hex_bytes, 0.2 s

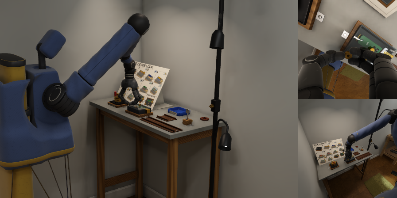R -115 743 2730, 0 100 1, 91 0 -41, 8, tips 0 -17 158, 15 14 160, -15 13 159. Base. Camera 1658, 0 25 97, 100 -1 0

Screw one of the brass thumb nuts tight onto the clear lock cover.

80A7FD8067FB7FECB5FFF800800800800800800800800800800800800
